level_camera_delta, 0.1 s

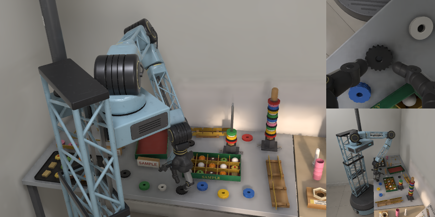R 15 1204 1344, 0 100 2, -56 -2 83, 40, tips 0 -33 175, 30 124 157, 0 30 177, -30 123 158. Base. Camera 2009, -3 51 86, 100 6 0

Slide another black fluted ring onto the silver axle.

R500514500500500500494t500502500i500501500m500498500r500502499
